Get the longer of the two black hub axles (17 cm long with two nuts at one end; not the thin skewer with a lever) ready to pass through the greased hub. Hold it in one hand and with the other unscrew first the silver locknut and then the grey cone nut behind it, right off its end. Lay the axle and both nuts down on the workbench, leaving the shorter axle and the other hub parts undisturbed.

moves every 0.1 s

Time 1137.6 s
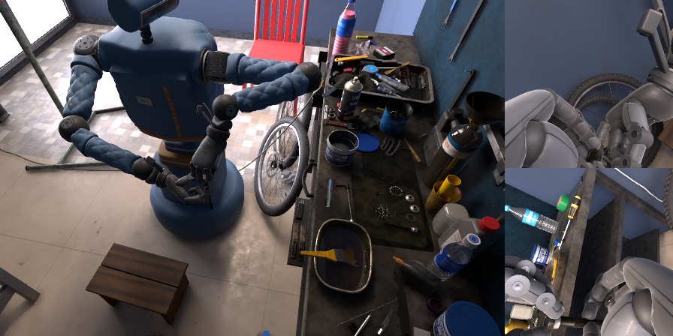C550 R467699396597496525524544413000t516537607i524552609m506545563r486543556e348683445 L465685396500600500543500590009t517467623i525439624m506444623r486458557e542642462

L498498501500458500500t502488497r500500499
L498498501500456499500t502490498m500501500
L498498501500453499500i499508498
L498499500500450500500t502492498i499506499m500499501
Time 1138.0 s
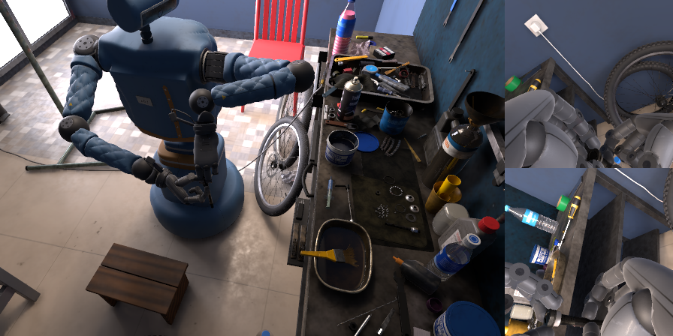C550 R466699396597496524524544413000t516537607i524552609m506545563r486543556e348683445 L465685396499600500476500597008t517466623i525439625m506445623r486457556e534634453

L499499500500448500500t502494498
L500499500501446499500t502496499i500505499m500498501e454477466
L499499501501445499500t502498499i500504498r500500501
L499498501501445499500t501498500i500503499m500498501r500501503e454481476
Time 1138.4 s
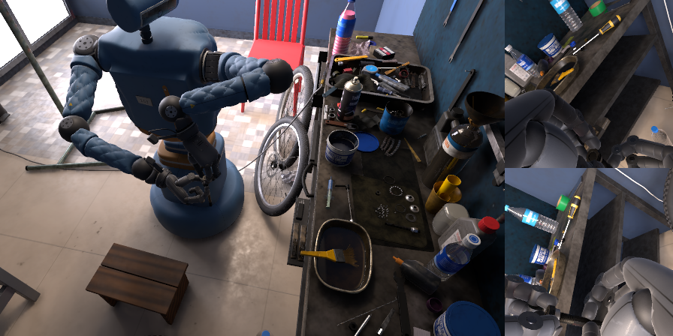C550 R466699396597496525524544413000t517536607i524552609m506545563r486543556e348683445 L465685396499600499413499549010t517467623i525439625m506443624r486458557e517625439

L499499501501446499500t501499500r500501504e455476484
L499498501501446499500r500501504e457479488
L499498502501460499500t500497499m500501499e471487493
L499498501500482500500t500498499i500501499
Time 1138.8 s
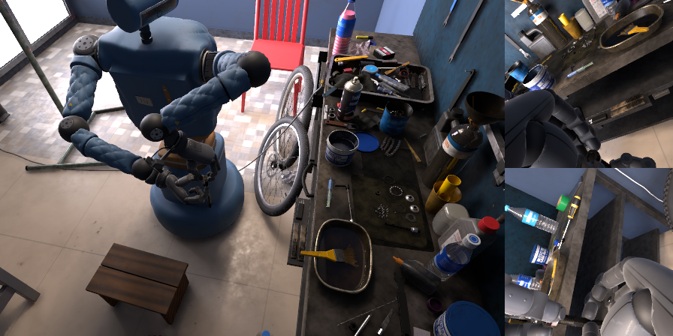C550 R466699396597496525524544413000t517536607i524552609m506545563r486543556e348683445 L465685395500600500401500487011t517467624i525439625m506441625r487459561e501617434

Lm500500499r500500501
Lt500499500m500501500
Lt500496499i500503499m500503499
Lt500498500i500502500m500501500
L499498502500500499500t500500499i500500501m500499500
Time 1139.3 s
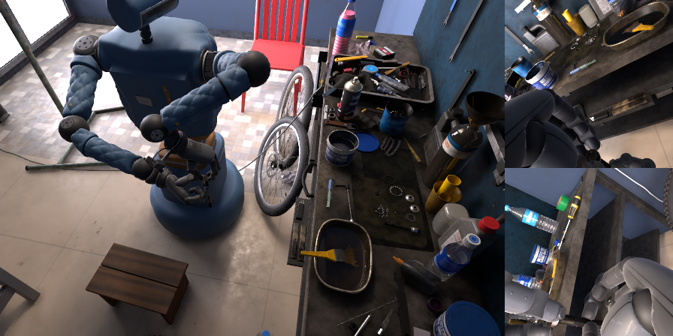C550 R467699396597496525524544413000t517536607i524552609m506545563r486543556e348683445 L465685395500600500401500484010t517467623i525439624m506441624r487459562e500617434

Lt500501500i500499500
Lt500502500i500498500m500498500
L500499501500515500500t500503500i500497499m500497499
L499499501501537500500t500504500i500496500m500496500e514498508
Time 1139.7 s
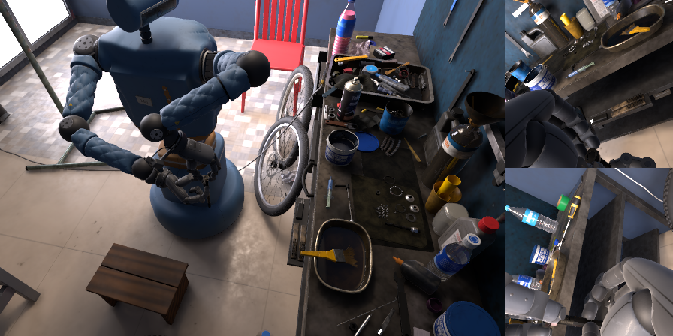C550 R467699396597496525524544413000t517536607i524552609m506545563r486543556e348683445 L465685395500600500400500493014t517468623i525437625m506439624r487459562e501616435

L499498502500550500500t500504500m500496500
L499497503500553500500
L499498502500554500500
L499499502500554500500m500498500r500500501
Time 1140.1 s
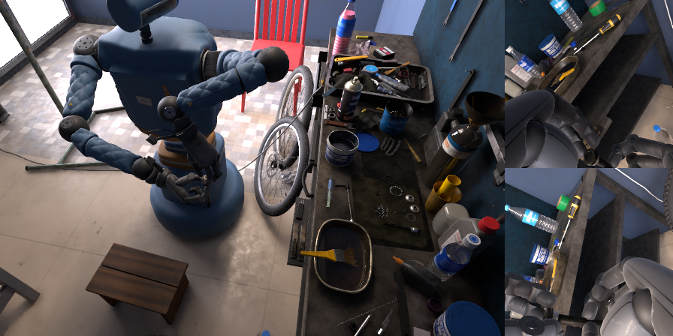C550 R467699396597496525524544413000t517536607i524552609m506545563r486543556e348683445 L465685396500600501418500558021t517472623i525434625m506435624r487459562e516618442

L499498502500553501500e549538523
L500498502500552500500r500501502
L501499502500550500500
L500498502500547500500t500501500r500501502
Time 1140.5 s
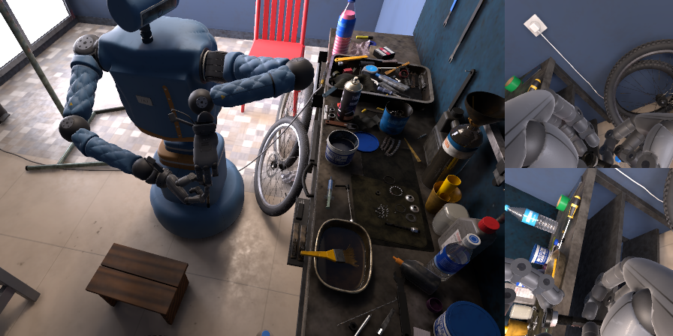C550 R467699396597496525524544413000t517536607i524552609m506545563r486543556e348683445 L465685396500600500495500600022t517472623i525434625m506434624r487459564e535634454

L500498502500544500500i500499500r500500502
L500499502500541500500r500500502
L500499501500539500500r500500502
L500499501500538500500
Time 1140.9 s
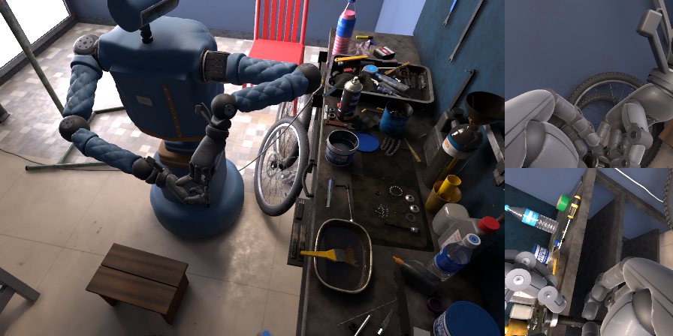C550 R467699396597496525524544413000t517536607i524552609m506545563r486543556e348683445 L465685396501600500549500587023t517473623i525433625m506434624r487460565e542643462

L500498501500538500500
L501498501500538500500
L500498501500539500500e493504484
L500499502500542500500
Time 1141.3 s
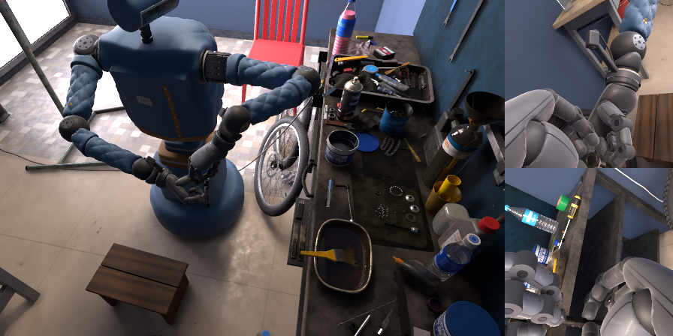C550 R467699396597496525524544413000t517536607i524552609m506545563r486543556e348683445 L465685396500600500592500539023t517473623i525433625m506434624r487460566e541645459

L500500502500545500500
L500498501500549500500
L499498501500553500500
L499499501500554500500e465495463
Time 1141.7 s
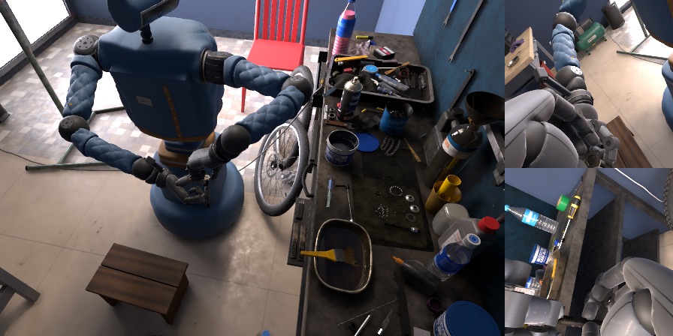C550 R467699396597496524524544413000t517536607i524552609m506545563r486543556e348683445 L466685396500600501597500477023t517473623i525433625m506434624r487460566e531644445

L499499501499554500500
L499498500499555499500
L500499500500554499500e460497471
L500499501500549499500e465493478
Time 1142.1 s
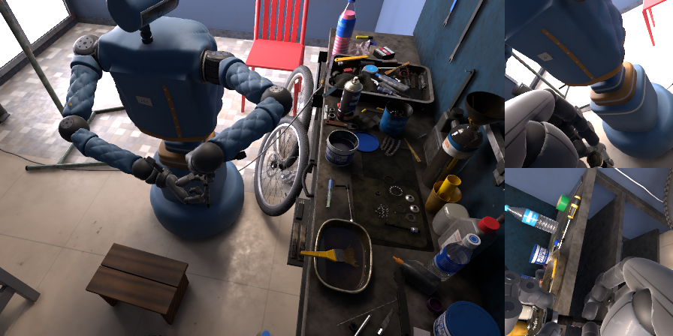C550 R467699396597496525524544413000t517536607i524552609m506545563r486543556e348683445 L466685396499600500548501412023t517473623i525433625m506433624r487460566e515643432

L499498501499545499500e469480486
L499498501499545499500e470464492
L499498501499548499500e468459498
L499497501500543499500e476470501
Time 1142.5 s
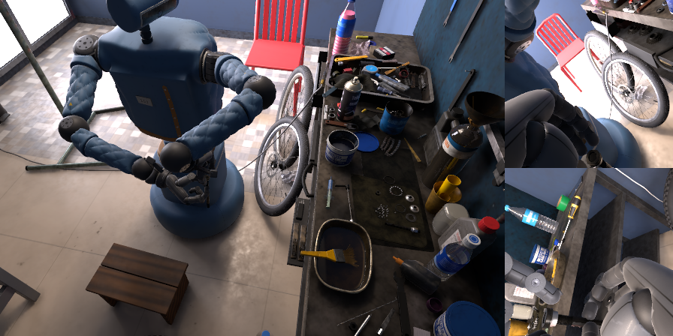C550 R467699396597496525524544413000t517536607i524552609m506545563r486543556e348683445 L466685396500600500479500402023t517473623i525433625m506433624r487460566e503629429

L500498501500524500500
L500499501500507500500
L500499501500501500500
hold
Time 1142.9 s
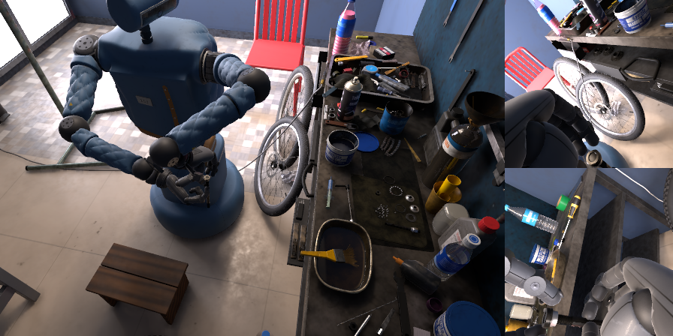C550 R467699396597496525524544413000t517536607i524552609m506545563r486543556e348683445 L466685395500600500450501414023t517473623i525433625m506433624r487460566e501626429

hold
L498499502t500497500i500504500m500504500
L498499502499499501500i500505500
Lt500497500i500505500m500504500
L500498502500496500500t500497500i500504500m500504500
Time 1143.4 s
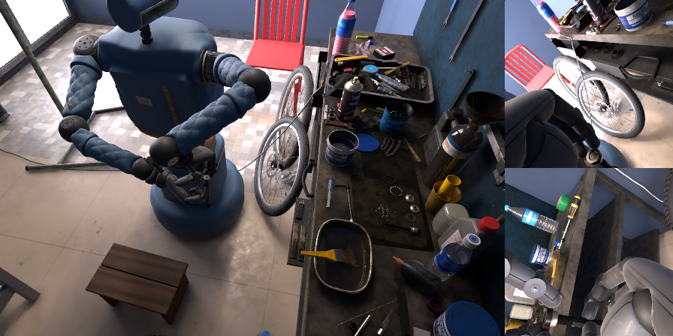C550 R467699396597496525524544413000t517536607i524552609m506545563r486543556e348683445 L465685395500600500450499413017t517470623i525437625m506437624r487460566e501626429

L500498502500477500500i500503500
L500499502500456500500t500497501e509506501
L500499501500447500500t500499500
L500498502500446500500t501491497i500506498m500504498r500500498
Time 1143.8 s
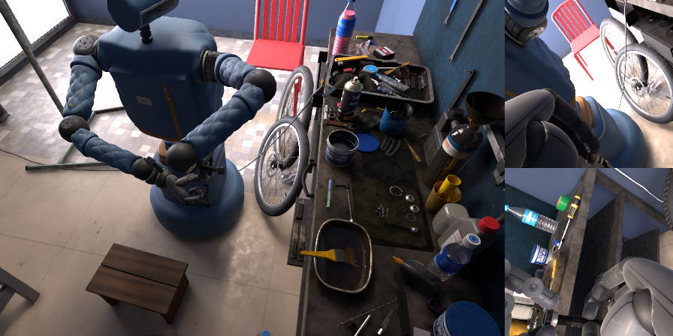C550 R467699396597496525524544413000t517536607i524552609m506545563r486543556e348683445 L465685396500600500493500400013t517469624i525439625m506440624r487460566e506628431

L500498503500446500500t502484494i499509497m500507497r500500497e534516514
L500498503500446500500t501488496i499507498m500505498
L499499502500446500500i499508498m500504499r500500497e539517524
L499498502500446500500r500500497
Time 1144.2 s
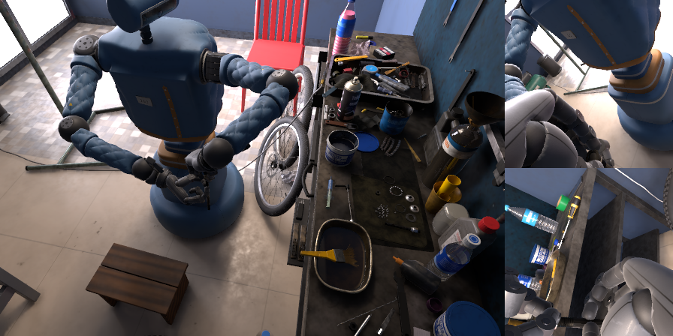C550 R467699396597496525524544413000t517536607i524552609m506545563r486543556e348683445 L466685396500600500569499428008t517466622i525440625m506443623r487460564e523634440

L499498503500446500500t502491498m500503499
L499498502500447501500t502492498i500506498m500502499r500500497e531508534
L499499502500452501500t502494498i500504498m500501499
L498499502500456500500t502495499i500503499r500499497
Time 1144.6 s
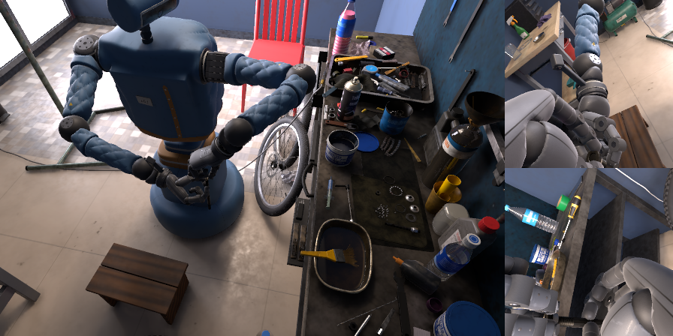C550 R467699396597496525524544413000t517536607i524552609m506545563r486543556e348683445 L466685396500600500600500509008t517467623i525441625m506443623r487460560e537638455

L498499502500459500500t501497499i500502499m500499500e513501521
L498499502500462500500t501496499i500503499r500499499
L498498502500464500500t501495499i500504499r500499499e506508507
L499499501500464500500t501494499m500501500
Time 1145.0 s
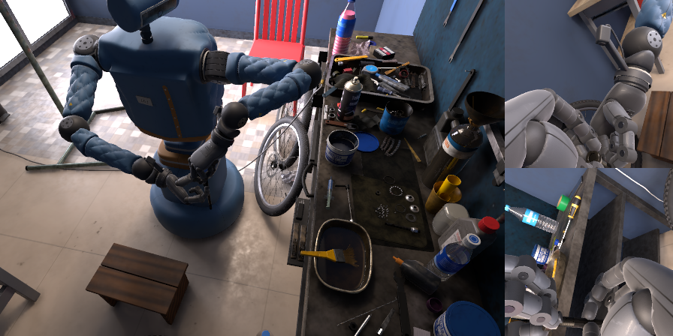C550 R467699396597496525524544413000t516536607i524552609m506545563r486543556e348683445 L465685396500600500578500563009t517467623i525441624m506442623r487459558e542641462

L499499501500463500500t501493498i500504499m500502499r500499499e501505498
L498498501500462500500i500505498m500503499r500499499
L499499501500460500500i500505499
L499498501500458500500t502495499m500502500
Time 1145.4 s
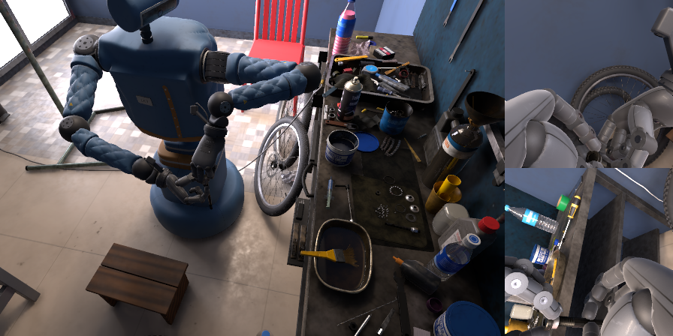C550 R467699396597496525524544413000t516536607i524552609m506545563r486543556e348683445 L465685396500600500531500595009t516467623i525441624m506443623r486457557e540640460

L498499500500457500500t502494499
L498499500500453500500
L499499501500449500500t501496499i500503499m500501500
L499499501501447500500t501497499i500502499r500501502e457474466
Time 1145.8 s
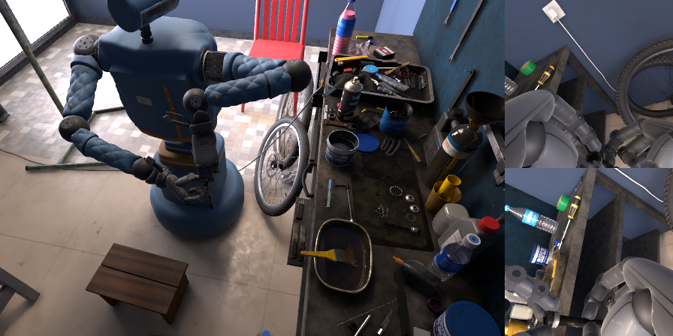C550 R467699396597496524524544413000t516537607i524552609m506545563r486543556e348683445 L465685396499600499461500592009t517467623i525441625m506442624r486457557e529631448

L499499500501446500500t501499500m500500499r500501503
L500499500501445499500m500499500r500501504e454483471
L500499501501445499500t501499500i500502500r500501504e455481478
L499499501501446499500t501497499m500500501e457479485
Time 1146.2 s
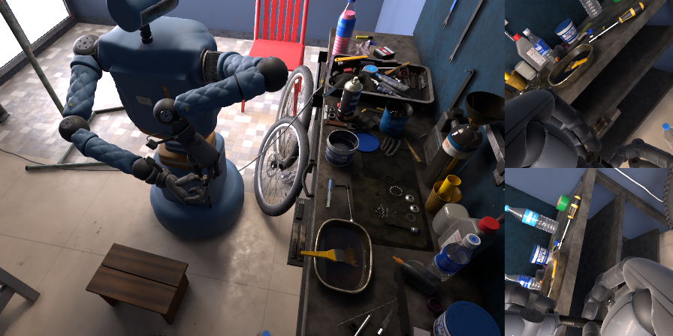C550 R467699396597496524524544413000t517536607i524552609m506545563r486543556e348683445 L465685396499600499410500544010t517468624i525441624m506442624r487458560e511622437

L499498501501448500500m500501500e464487488
L499497501500466500500t501498499
L500498501500488500500t500499500i500502499r500500501
hold
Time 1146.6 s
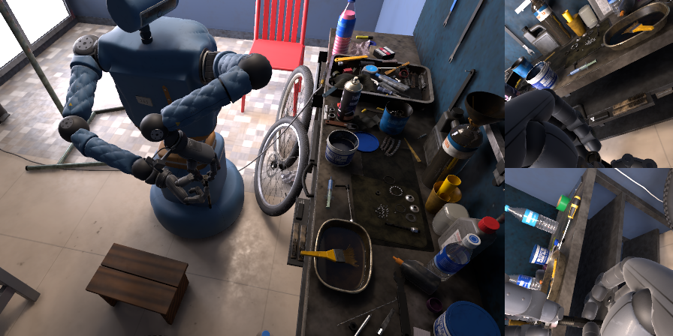C550 R467699396597496525524544413000t517536607i524552609m506545563r486543556e348683445 L465685395500600500401500484010t517468623i525441625m506441624r487459562e502618434

hold
L498499501500500499500
Lt500499500i500501500
Lt500501500i500499500m500499500
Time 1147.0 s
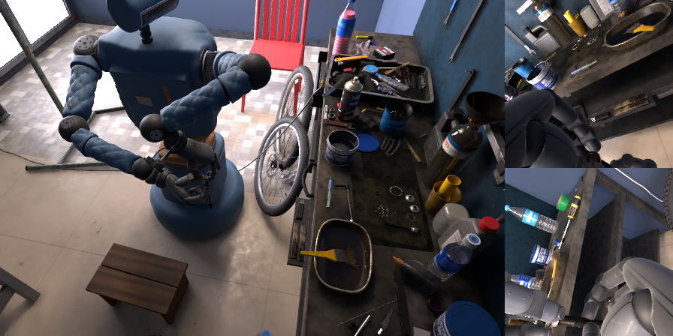C550 R467699396597496525524544413000t517536607i524552609m506545563r486543556e348683445 L465685395500600500401500484011t517468624i525441625m506441624r487459563e501618433

L500498502500504500500m500498500
L499498502500523500500t500502500i500498500m500497500
L499499502500544500500t500503500i500497500m500497500e519498511
L499498502500553500500t500506500i501494500m500494500
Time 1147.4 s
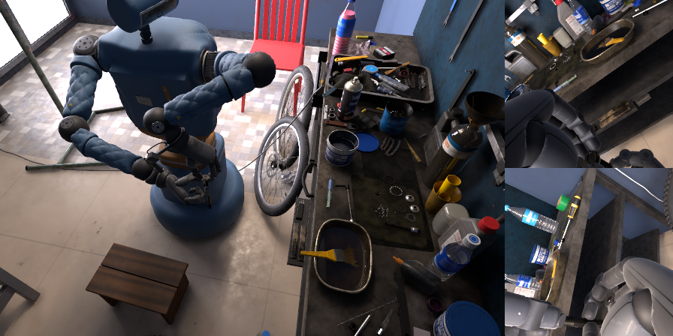C550 R467699396597496525524544413000t517536607i524552609m506545563r486543556e348683445 L465685396500600500400500508014t517470624i525439625m506439624r487459563e506617436

L499498502500554500500t500504500i501493500m500494500r500501502
L499499502500554500500t500502500i500496500r500501503e539512522
L499499502500554500500m500498500e545525524
L499498503500553500500r500500502
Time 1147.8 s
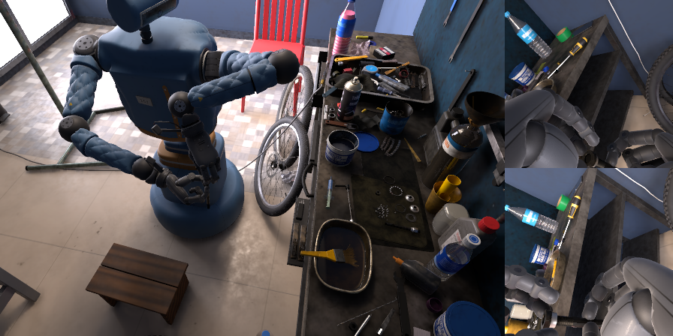C550 R467699396597496525524544413000t517536607i524552609m506545563r486543556e348683445 L465685396500600500448500585025t517474624i525433625m506433624r487460565e524624446

L500499502500551500500
L500498502500548500500
L500498502500545500500
L500499501500542500500
